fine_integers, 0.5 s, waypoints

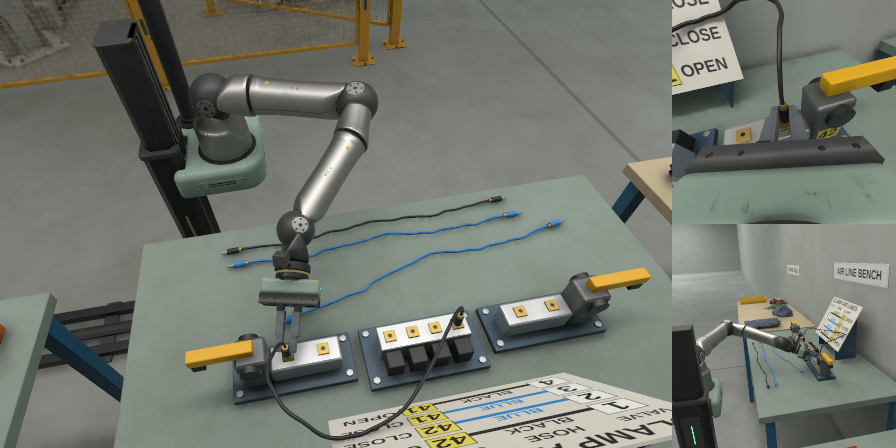R 146 -654 96, -23 -90 -38, -97 24 0, 14. Base. Camera 201 -990 821, 9 64 -76, 98 -18 -3
14638,-65423,9614,12700,-16273,8475,1357,0,0,0

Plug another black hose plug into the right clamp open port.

14674,-65533,8104,12752,-16310,8441,0,-21,-1,0
